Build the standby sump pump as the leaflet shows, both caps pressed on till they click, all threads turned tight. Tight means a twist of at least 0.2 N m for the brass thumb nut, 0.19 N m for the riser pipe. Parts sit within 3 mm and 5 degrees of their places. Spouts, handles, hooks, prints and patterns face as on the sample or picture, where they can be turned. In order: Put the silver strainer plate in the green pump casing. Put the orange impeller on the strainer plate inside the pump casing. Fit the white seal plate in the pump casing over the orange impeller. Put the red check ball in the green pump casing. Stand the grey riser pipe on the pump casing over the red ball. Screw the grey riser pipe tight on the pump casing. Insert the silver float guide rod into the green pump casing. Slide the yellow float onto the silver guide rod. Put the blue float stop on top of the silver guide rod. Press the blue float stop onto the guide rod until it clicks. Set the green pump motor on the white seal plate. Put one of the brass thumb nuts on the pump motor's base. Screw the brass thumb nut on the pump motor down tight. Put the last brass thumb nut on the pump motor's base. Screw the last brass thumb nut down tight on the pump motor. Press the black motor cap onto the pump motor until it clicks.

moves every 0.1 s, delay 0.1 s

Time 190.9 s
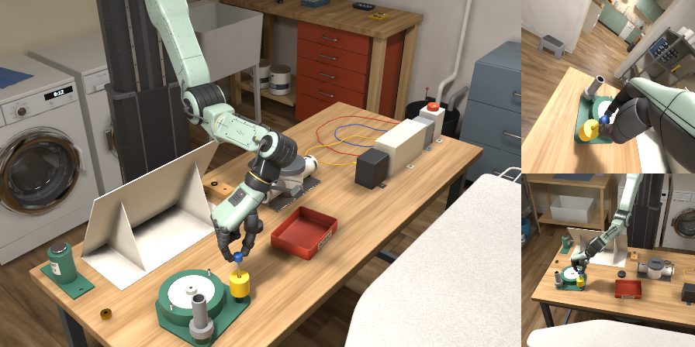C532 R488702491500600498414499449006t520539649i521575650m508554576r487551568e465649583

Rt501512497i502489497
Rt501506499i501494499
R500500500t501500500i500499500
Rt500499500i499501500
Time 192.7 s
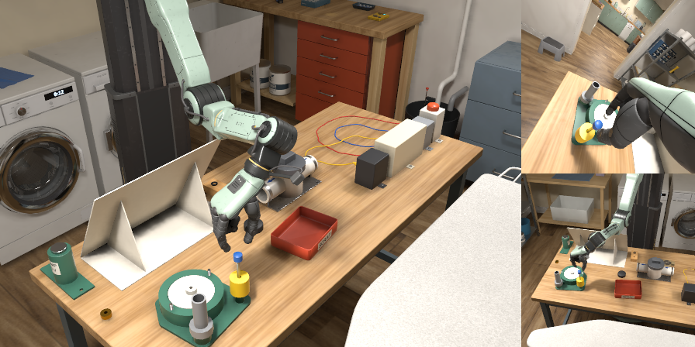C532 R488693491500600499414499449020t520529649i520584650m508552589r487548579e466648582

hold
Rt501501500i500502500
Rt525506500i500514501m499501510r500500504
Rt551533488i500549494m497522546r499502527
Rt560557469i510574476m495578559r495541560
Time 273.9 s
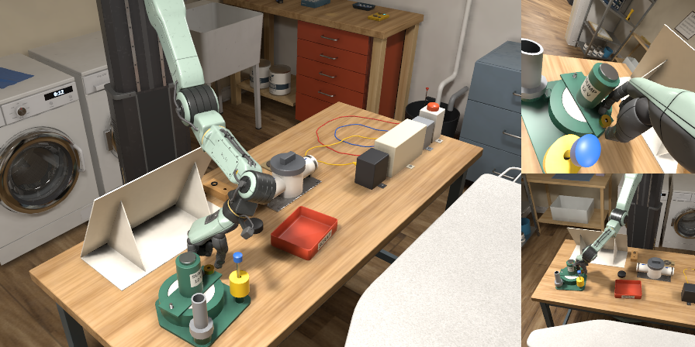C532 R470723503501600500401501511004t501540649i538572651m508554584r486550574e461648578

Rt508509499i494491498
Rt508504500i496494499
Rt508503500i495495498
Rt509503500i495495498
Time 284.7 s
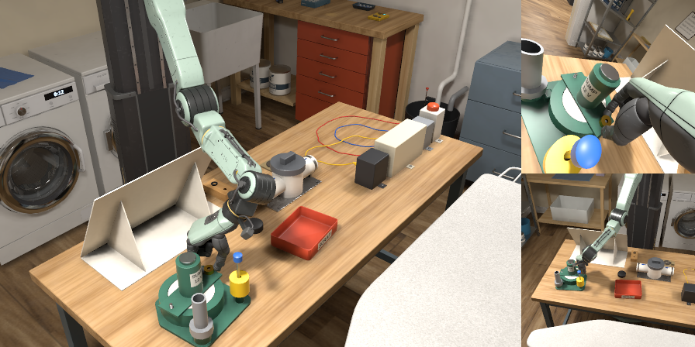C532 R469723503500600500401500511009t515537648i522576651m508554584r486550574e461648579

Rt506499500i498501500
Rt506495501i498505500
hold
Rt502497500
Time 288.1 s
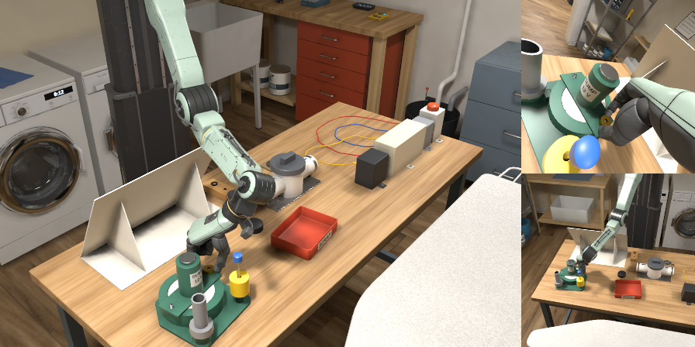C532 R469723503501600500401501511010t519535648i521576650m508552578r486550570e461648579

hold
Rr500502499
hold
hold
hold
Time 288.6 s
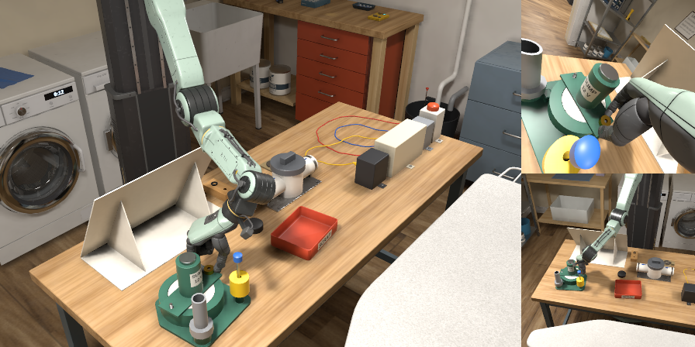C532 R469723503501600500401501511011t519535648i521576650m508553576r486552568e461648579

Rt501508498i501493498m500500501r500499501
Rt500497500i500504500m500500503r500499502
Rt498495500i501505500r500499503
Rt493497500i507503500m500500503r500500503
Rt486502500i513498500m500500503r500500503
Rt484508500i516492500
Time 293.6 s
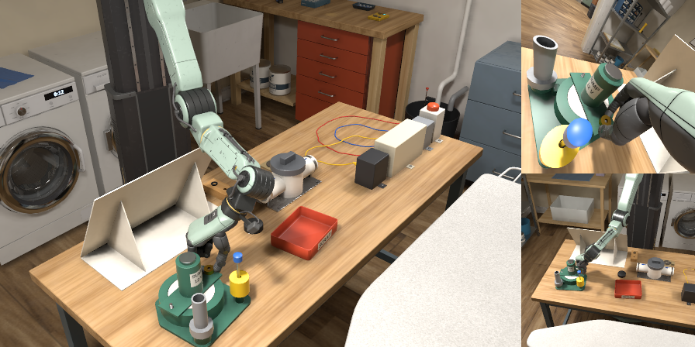C532 R469723503500600499400500494007t520537648i522575650m508553586r486548576e459652584

Rt503527491m500500496r500500497
Rm500500496r500500497
R500500499500501500500m500500496r500501497
R500500499500506500500m500500496r500501497
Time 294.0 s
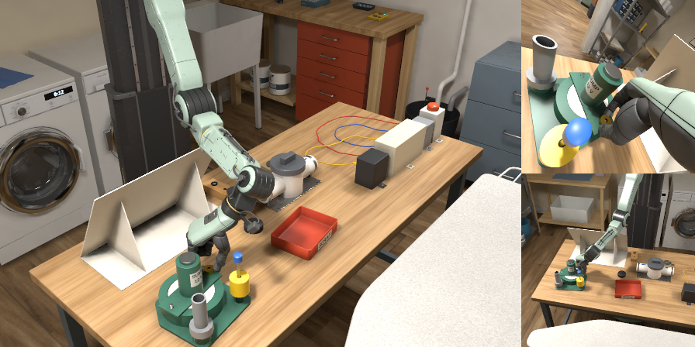C532 R469723503500600499400500496007t520537648i523575650m508553581r486549572e459652584

R500500499500512500500
R500500499500515500500m500500497r500501497
R500499500501516500500
R500499500501516500500t507526491m500501498r500501498
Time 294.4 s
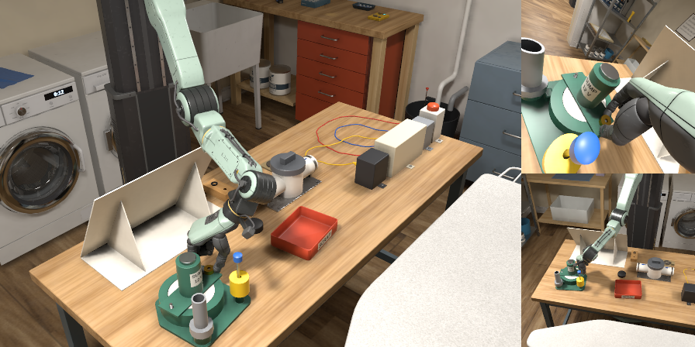C532 R469723503500600500401500515007t517538648i524575650m508553577r486550569e462647577

R500500500500516500500
R500500501500516500500t510526491m500501499r500501499
R500499501500516500500
R500500501501516499500t513527491r500501499
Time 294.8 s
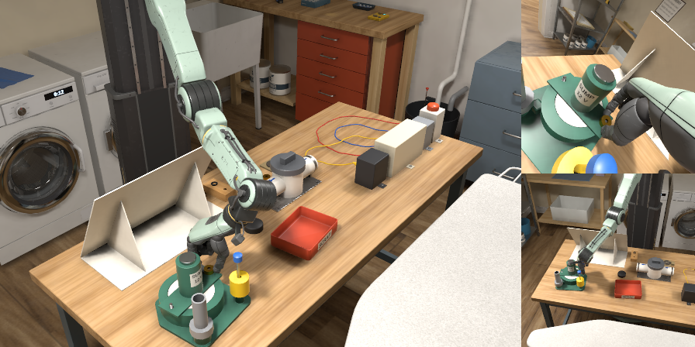C532 R469723503499600499408500538007t514538648i525574650m508554576r486551568e464639569

R500500501501515499500
R500499501500509500500
Rt516527491
hold
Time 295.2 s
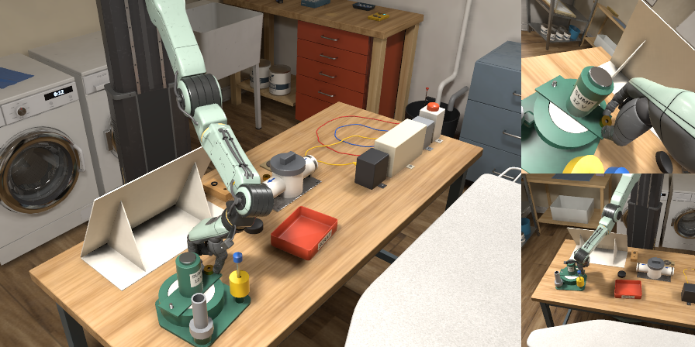C532 R469723503499600499413500550007t513538648i525574650m508554576r486552567e465634564

Rt518527491
Rt514521494i500479492
Rt504507499i499493498
Rt499500500i500501500
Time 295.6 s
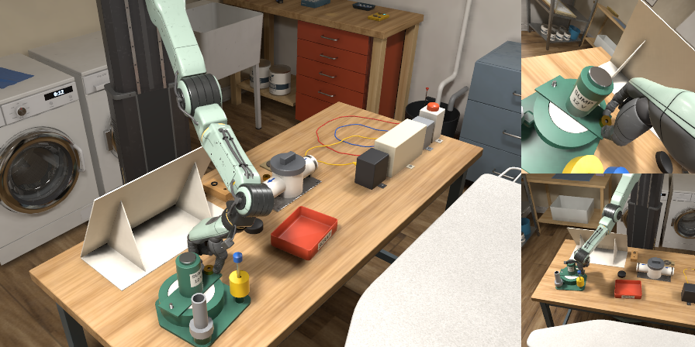C532 R469723503499600499413500550008t513537648i525574650m508554576r486552567e465634564

Rt500500499
Rt501500500i500501500
Rt501499500i500501500
Rt501497500i500502500
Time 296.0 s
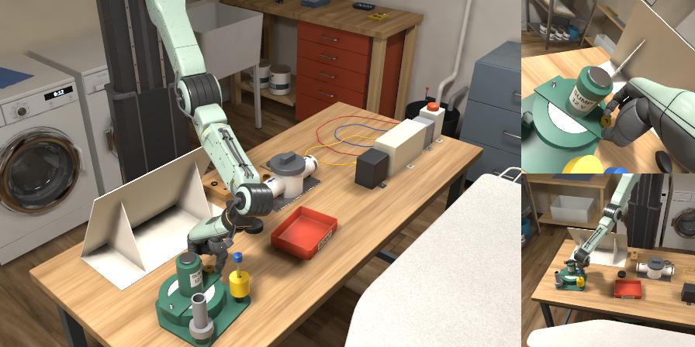C532 R469723503499600500414500550011t512535648i525577650m508554576r486552567e465634564

R500500500t503493500i498506500m500499504r500499503
Rt505494500i497507499m500500507r500499506
Rt505496501i496504500m500500507r500499506
Rt504499501m500500507r500499507
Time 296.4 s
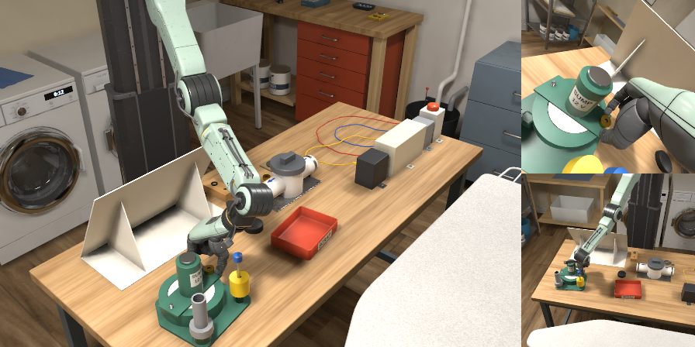C532 R470723503500600500414500550020t517529648i522584650m508554583r486550573e465634564

Ri498499500m500499506r500499506
Rm500500503r500498505
Rm500500502r500499503
Rm500500502
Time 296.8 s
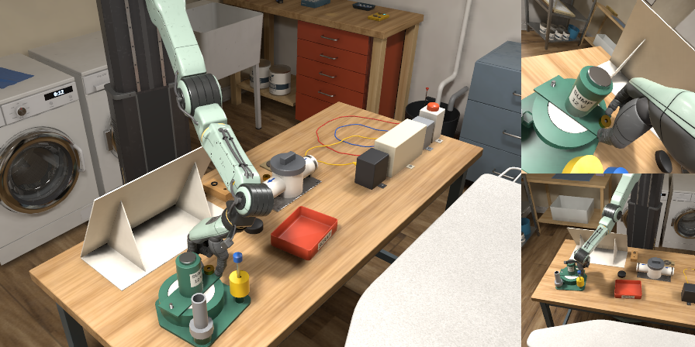C532 R469723503500600500414500550020t519529649i520583650m508553587r486549579e465634564

R500498500r500500501
R500488500
R501480501m500500501
R505483503496499499500
R509490506492498498500
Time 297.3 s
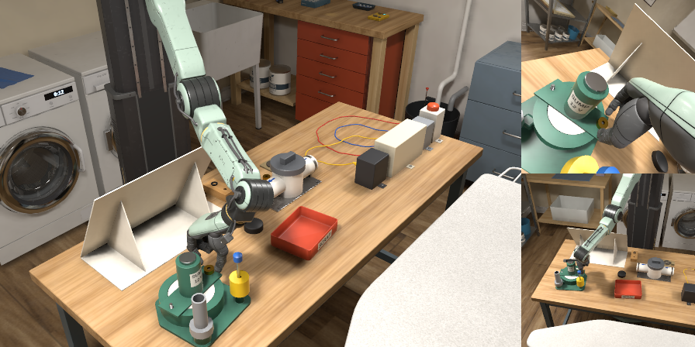C532 R470717503500600497413502550019t519529649i520583650m508553589r486549580e463639569

R518496510494494500500
R529499513499490504500
R535499514503488507500
R535497513507487508500
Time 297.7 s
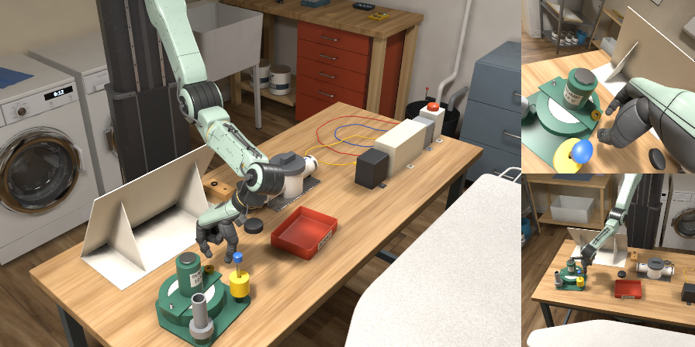C532 R479716507498600493409501540019t519529649i520583650m508553589r486549580e469642575

R534498513507485506500
R533501514505484502500
R529505514503484498500
R525507512501485494500
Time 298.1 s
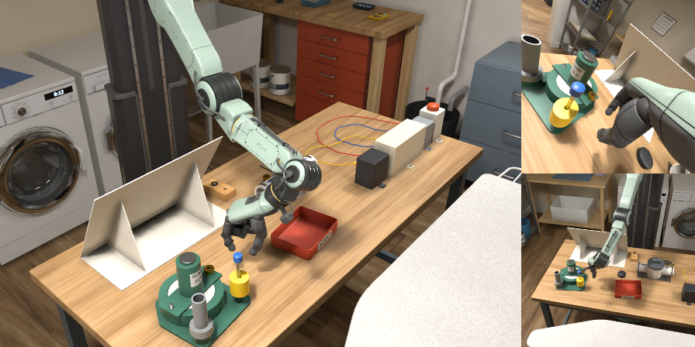C532 R495716514492600500401492515019t519529649i520583650m508553589r486549580e478639578

R520508510500487494500
R514506507500491495500
R508503503500495497500
hold
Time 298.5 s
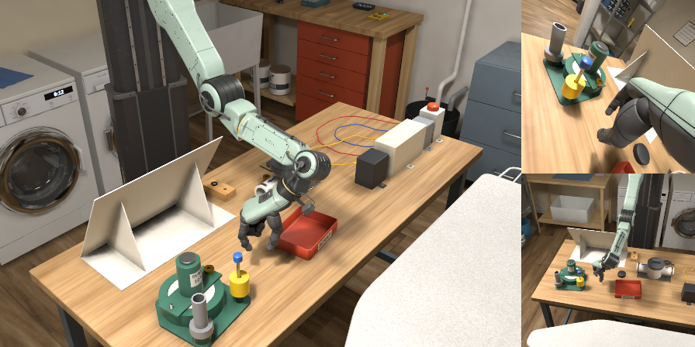C532 R502718517499600500400499501019t519529649i520583650m508553589r486549580e477644584

hold
hold
B498500500
B490500500
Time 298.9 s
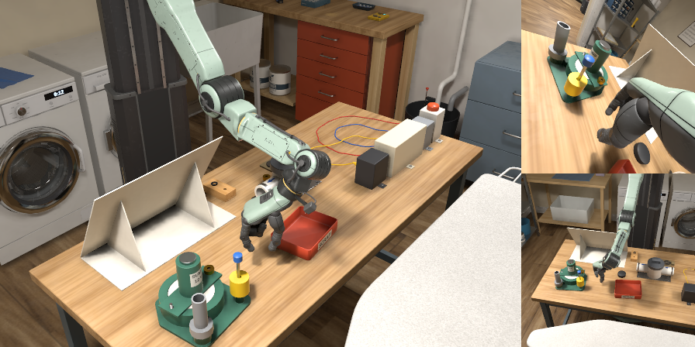C532 R502719517500600500400500501019t519529649i520583650m508553589r486549580e477644584

B478500500
B465500500
B455500500
B449500500
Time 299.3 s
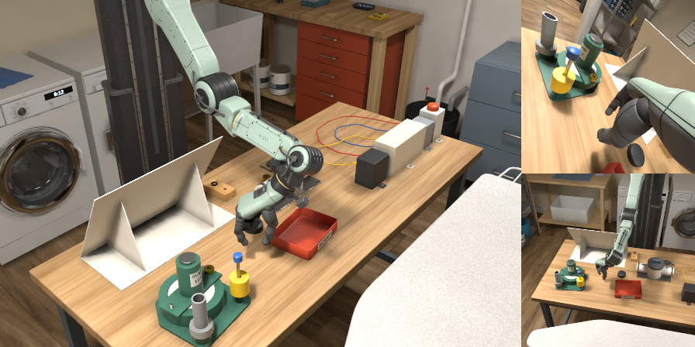C532 R495719529499600500400499501019t519529649i520583650m508553589r486549580e470644596

B449500500
B454500500
B463500500
R501502498 B474500500
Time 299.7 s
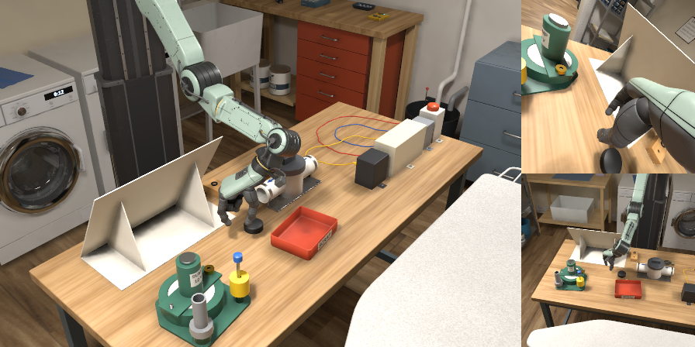C532 R485718547500600499400500501019t519529649i520583650m508553589r486549580e460644613

B488500500
hold
hold
hold
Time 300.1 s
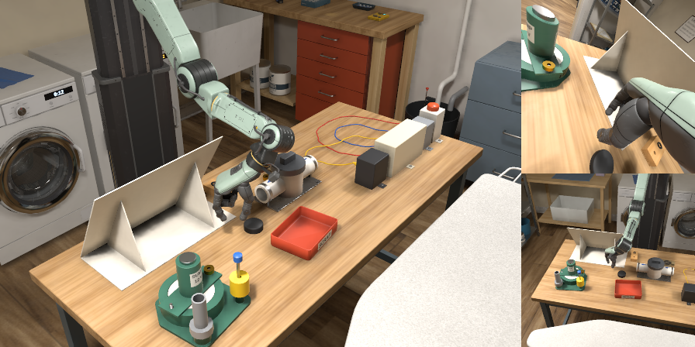C532 R484719549500600500400500501019t519529649i520583650m508553589r486549580e458644616

hold
hold
hold
hold
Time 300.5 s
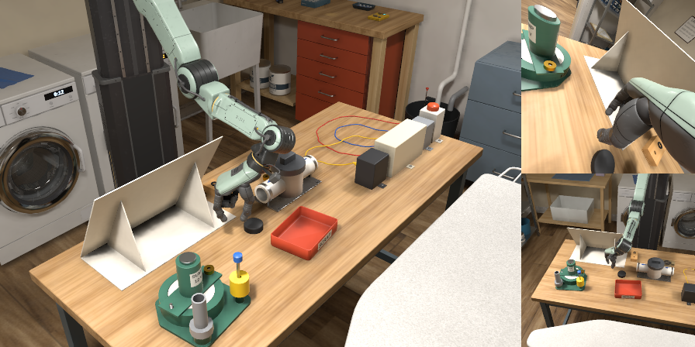C532 R483718549500600500400500501019t519529649i520583650m508553589r486549580e458644616

hold
R500501504500496501500t501497500i499503500
R500501510500491502500
R500502515501486502500
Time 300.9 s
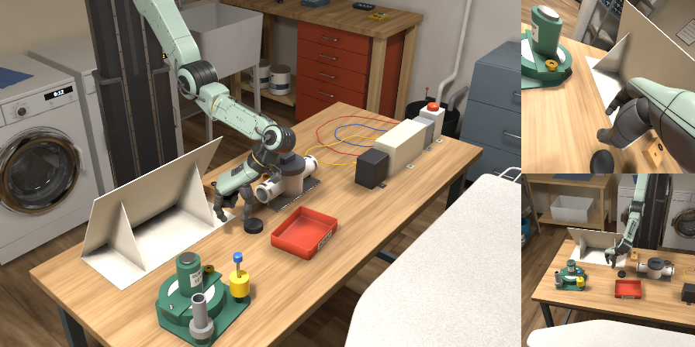C532 R484719552498600500400498491023t520527649i520585650m508553589r486549580e457646619

R501502517501483503500
R501503518500482503500
R501504518500481503500
R500504519501481503500
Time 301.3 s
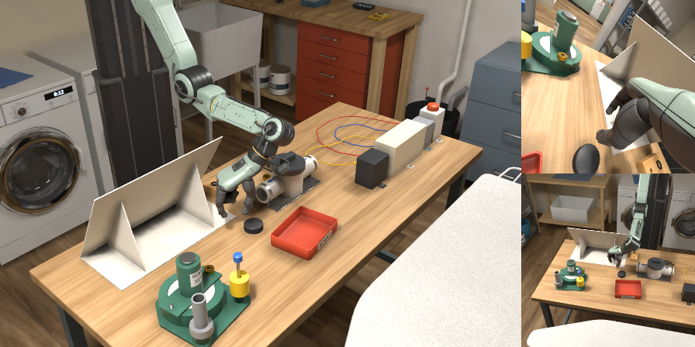C532 R484720559494600500406494467024t520526649i520586650m508553589r486549580e452655630

R500503519501482503500
R501503519500482503500
R501503519500482504500
R501503518501482503500
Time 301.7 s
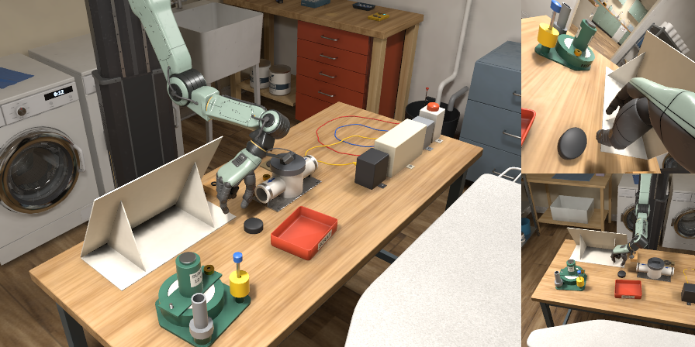C532 R484721567489599498419490442024t520526649i520586650m508553589r486549580e445661641

R501503518501482503500
R500503519500481503500
R500503519501481503500
R500503519501482503500
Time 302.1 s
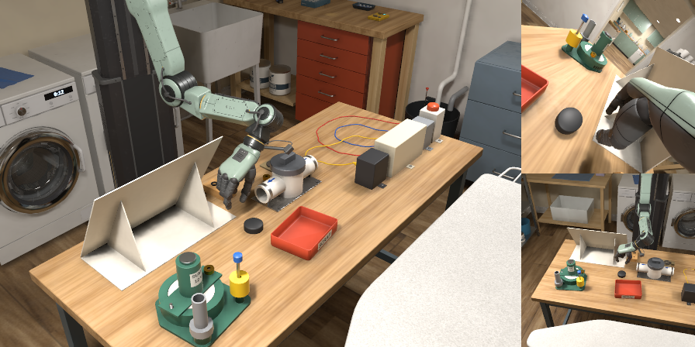C532 R484722576484599496442487419024t520526649i520586650m508553589r486549580e436665651

R501504520500482503500
R501504523501482501500
R502504528501482498500
R505504535501485493500
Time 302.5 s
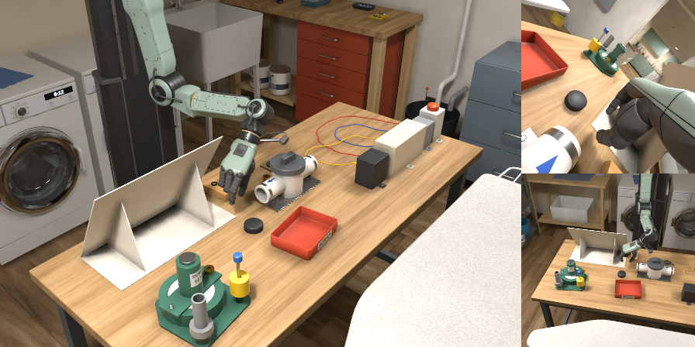C532 R485724585485599492464487408024t520526649i520586650m508553589r486549580e425668659

R507504542502488488500
R508503545503492484500
R510503545504496483500
R515502546504500485500
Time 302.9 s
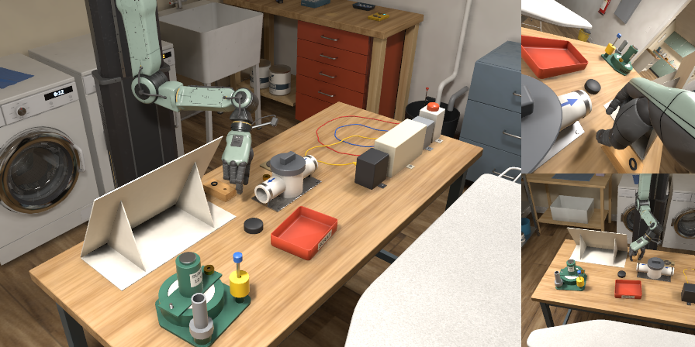C532 R491725607509599495474497403024t520526649i520586650m508553589r486549580e409669667

R520502547504504489500
R525500543504509497500
R529498537504513505500
R530499531504514510500
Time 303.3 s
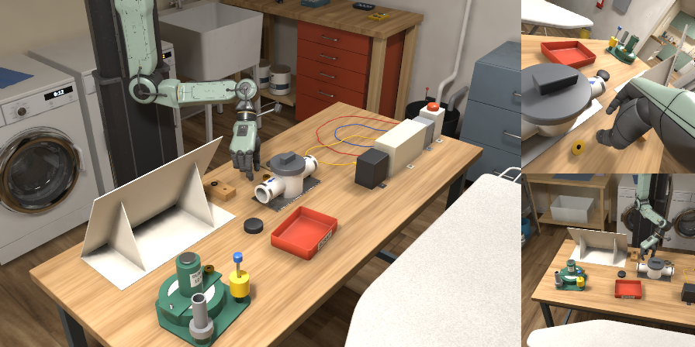C532 R502725625510599497461501408024t520526649i520586650m508553589r486549580e415669665

R526503525504513511500
R517510515503509508500
R508515507502504504500
R501511502
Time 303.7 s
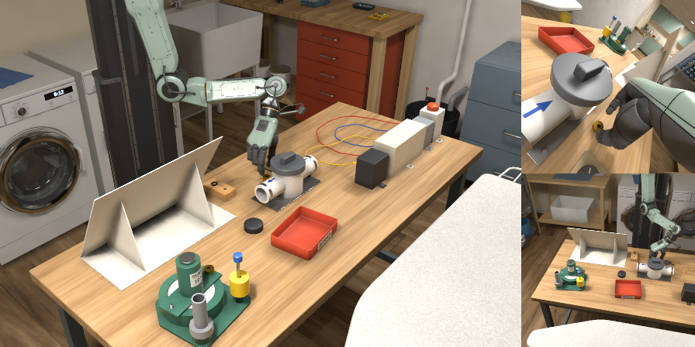C532 R508730631500600499451500413024t520526649i520586650m508553589r486549580e433667664

hold
hold
hold
R500506500
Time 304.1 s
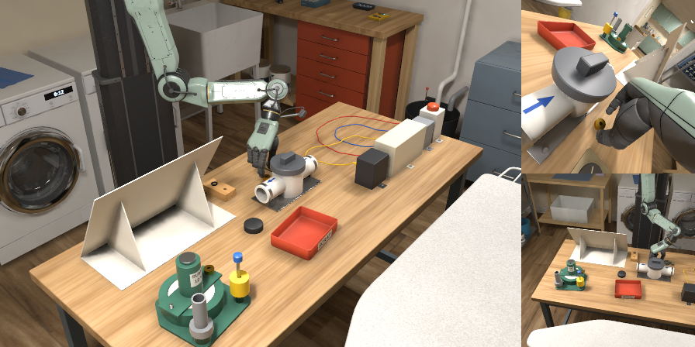C532 R508730631500600500451500413024t520526649i520586650m508553589r486549580e433667664

R499511499
R499512499
R499510500t500503500i500498500
R500507500t500506500i501495500
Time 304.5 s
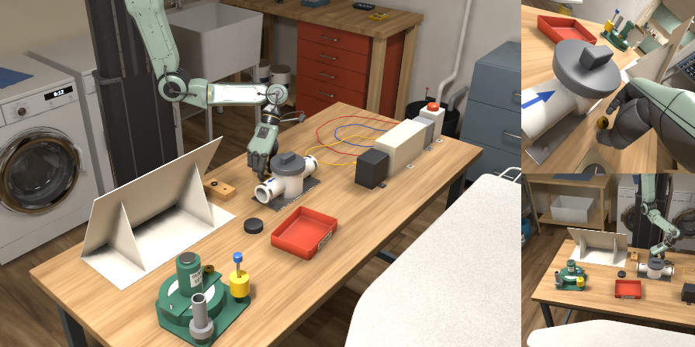C532 R507735630500600500451500413023t520527649i520585650m508553589r486549580e433667664

R500505500t500506500
Rt499505500i500495500
Rt500505500i500495500
R500500500t500504500i500495500
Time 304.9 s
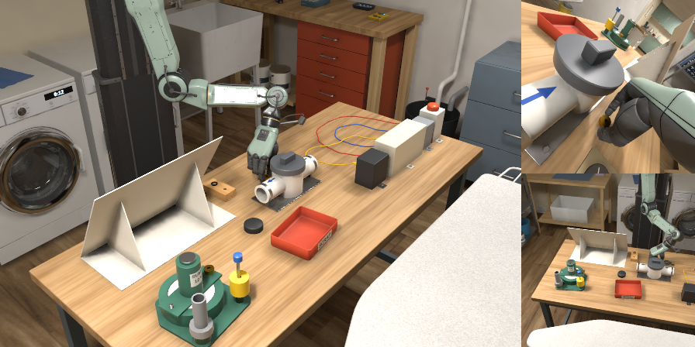C532 R507736630500600500451500413014t519533649i520580650m508553589r486549580e433667664

Rt500505500i500495500
Rt500500499i501495500
Rt500503499i501496499
Rt500508498i501492498m500500497r500500497
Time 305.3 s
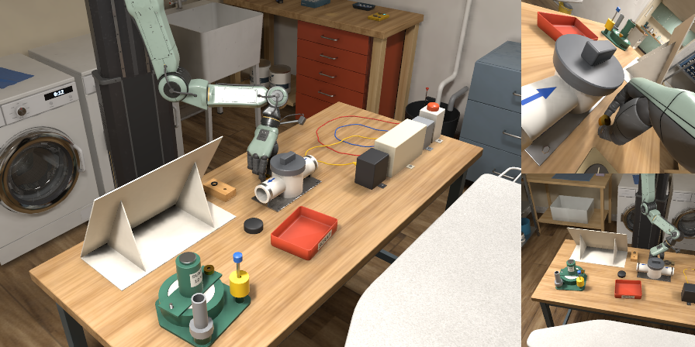C532 R507736630500600500451500413011t520534649i521576651m508553589r486549580e433667664

Rt501514496i501489496m500500496r500500496
hold
Rt501514497i502488497m500500496r500500497
Rt501512497m500500496r500500497
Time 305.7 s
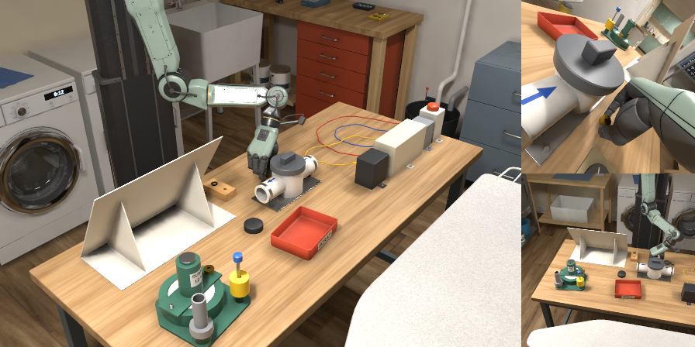C532 R507736630500600500451500413008t520537648i521576650m508553584r486549575e433667664

Ri502487497r500500497
Rm500500496r500501497
R500498500m500500496r500501497
R500488500
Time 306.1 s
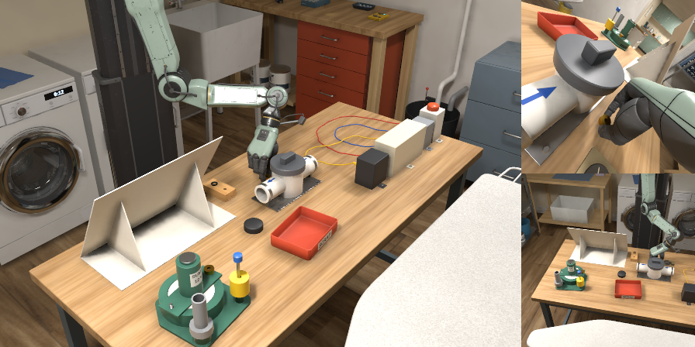C532 R507736630500600500451500413009t520537648i521576650m508553580r486550572e433667664

R499477499m500500497r500501497
R497472496499500501500
R492471491499499502500m500501497r500501497
R484473479497497502500
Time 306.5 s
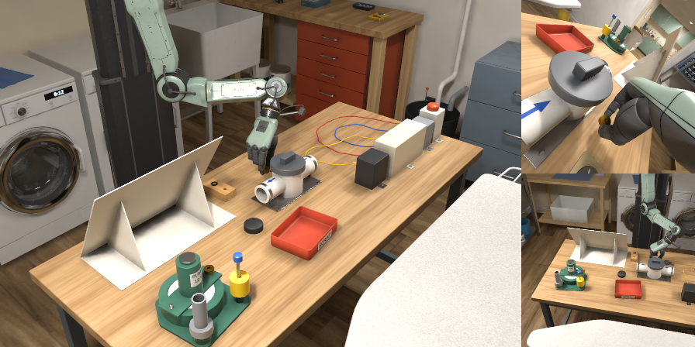C532 R506724628499600499452499412009t520537648i521576650m508553577r486551569e431667664

R478476468495495503500
R479477460495493502500
R485477456497492500500
R497478453499491498500
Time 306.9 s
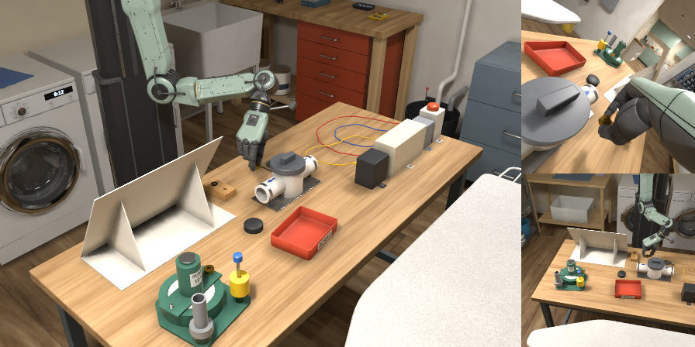C532 R497713609498600494462494408009t520537648i521576650m508554576r486551567e423668663

R509479452501490496500
R513481450502490495500
R511482449502489495500
R502484448501489496500
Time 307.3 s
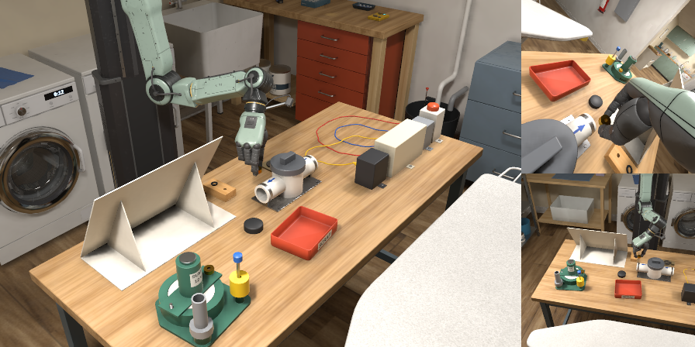C532 R501705588505600499478500403009t520537648i521576650m508554576r486551567e426668659

R492486448501489498500
R484489449500489500500
R481491449499490501500
R480491450499490501500
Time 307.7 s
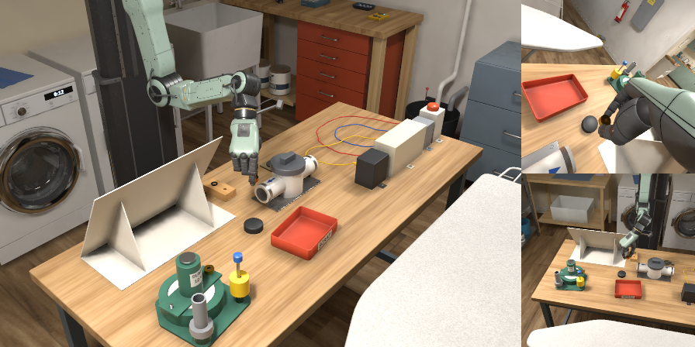C532 R495701569505600501491501400009t520537648i521576650m508554576r486551567e428667653

R479491450499490501500
R478491450499490501500
R478491450500490501500
R479491450500490501500
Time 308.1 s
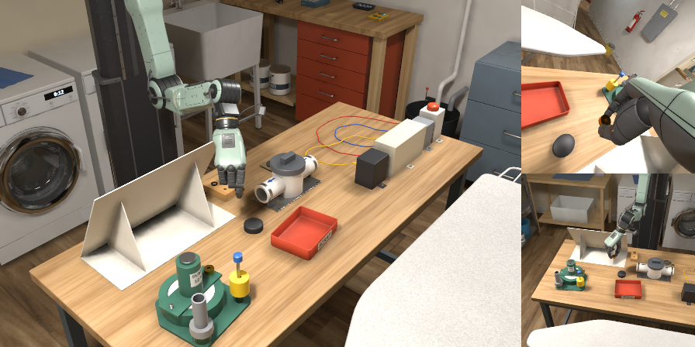C532 R484696544503600502509502400009t520537648i521576650m508554576r486551567e429665643

R479490451499490502500
R480491452499490502500
R481492456499491501500
R485493466499493501500
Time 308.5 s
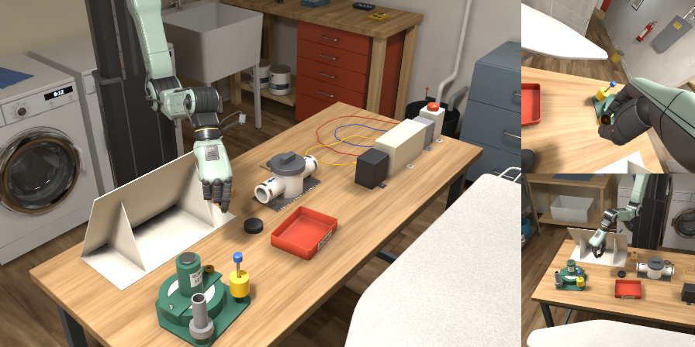C532 R475693525500600502523502403009t520537648i521576650m508554576r486551567e430660628

R490495477500496501500
R495497488500498500500
hold
hold
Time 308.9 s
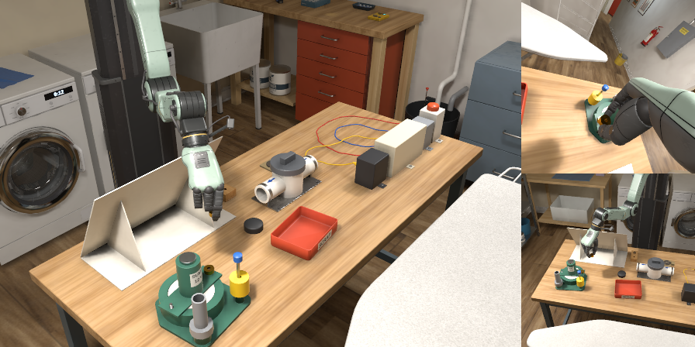C532 R473692520499600503526503404009t520537648i521576650m508554576r486551567e430658623

R500500501499500500500
hold
B501500500
B509500500
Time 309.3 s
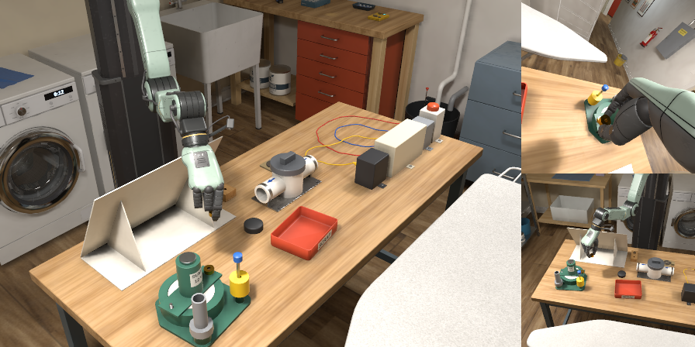C532 R473692520499600502526502404009t520537648i521576650m508554576r486551567e430658623

B522500500
R502501498 B534500500
B541500500
B540500500
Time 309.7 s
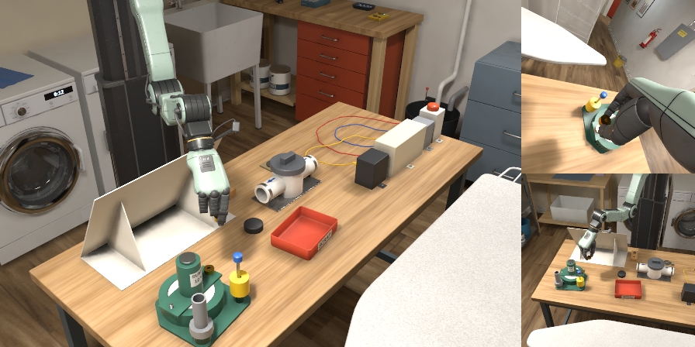C532 R481692506499600502526502404009t520537648i521576650m508554576r486551567e437658612

B531500500
B517500500
hold
hold
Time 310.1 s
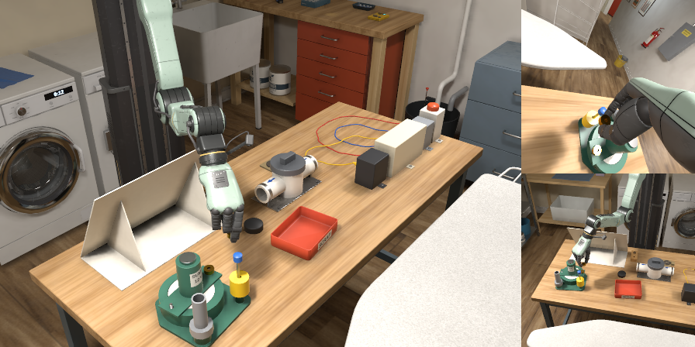C532 R484692501499600502526502404009t520537648i521576650m508554576r486551567e441658604

hold
hold
hold
hold
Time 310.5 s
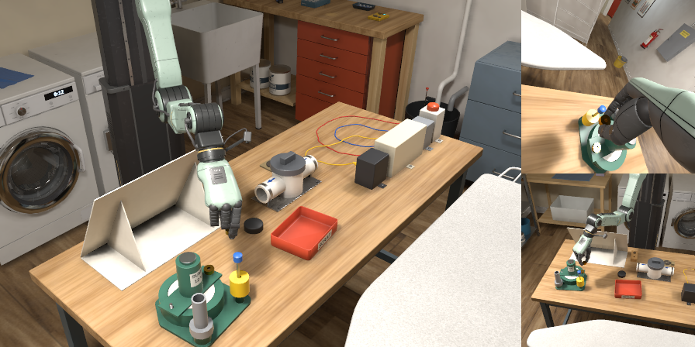C532 R484692501499600502526502404009t520537648i521576650m508554576r486551567e441658605

hold
hold
hold
R499500498
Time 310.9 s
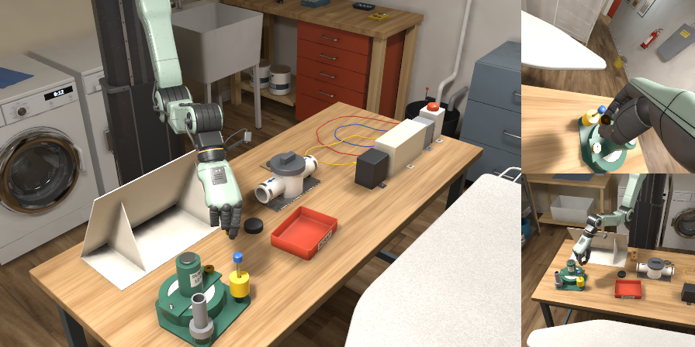C532 R484692501499600502526502404009t520537648i521576650m508554576r486551567e441658605

R491501491500498500500
R481500484500495500500
R470499477500493500500
R463500471501492500500
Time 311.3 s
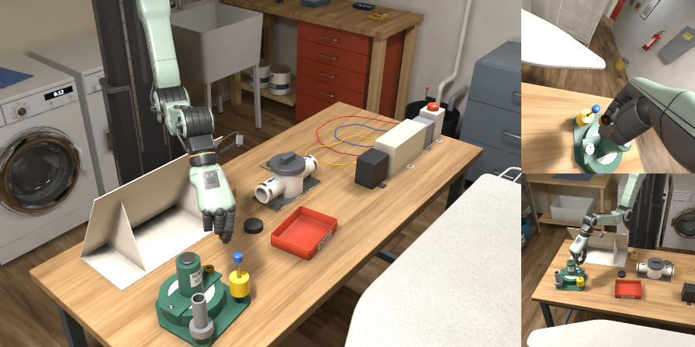C532 R476692495499600502532502405009t520537648i521576650m508554576r486551567e438657600

R460500467501491500500
R459500467500490500500
R460502468500490500500
R462507470500490500500
